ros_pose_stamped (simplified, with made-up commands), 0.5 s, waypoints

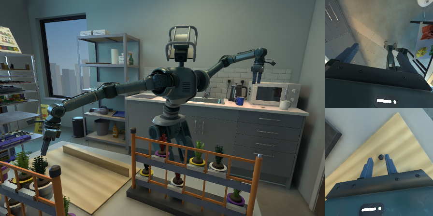R -150 -820 91, -4 -34 -94, -99 15 -1, 34. L 419 405 433, 0 0 -100, 0 -100 0, 110. Base. Camera 759 -928 482, -68 70 -22, 71 70 3
right_pose: {position: {x: -0.1497, y: -0.8201, z: 0.0908}, orientation: {x: 0.641, y: -0.747, z: 0.117, w: 0.130}}
right_gripper: {position: 0.0339}
left_pose: {position: {x: 0.4189, y: 0.4047, z: 0.4332}, orientation: {x: 1.000, y: 0.001, z: 0.000, w: 0.000}}
left_gripper: {position: 0.1100}
base: {forward: 0.0000, left: 0.0000, turn_left: 0.000}

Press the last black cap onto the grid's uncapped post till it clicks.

right_pose: {position: {x: -0.1511, y: -0.8206, z: 0.0863}, orientation: {x: 0.640, y: -0.748, z: 0.117, w: 0.131}}
left_pose: {position: {x: 0.4192, y: 0.4046, z: 0.4328}, orientation: {x: 1.000, y: 0.001, z: 0.000, w: 0.000}}
base: {forward: -0.0004, left: -0.0003, turn_left: 0.000}
